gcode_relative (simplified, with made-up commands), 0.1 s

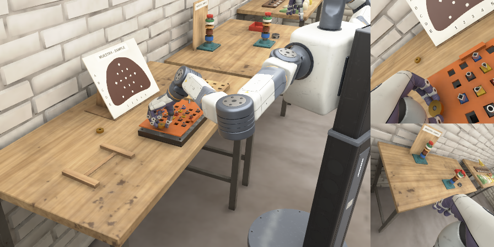R 398 -340 328, 0 0 -100, 88 -48 0, 96, tips 15 -12 123, 21 106 124, 4 106 125, -13 107 122, -28 104 102. L 377 484 64, -1 1 -100, -87 -49 0, 22, tips 15 -27 124, 24 -63 125, 7 -64 125, -10 -41 59, -21 -40 53. Base. Camera -548 1207 726, 64 -59 -49, -67 -74 0

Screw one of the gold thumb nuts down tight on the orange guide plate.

T2 G91 G1 X0.3 Y0.0 Z0.0 A0.0 B0.1 C-8.7 S6.9
T2 M100 (little) -0.3 -0.6 -1.1
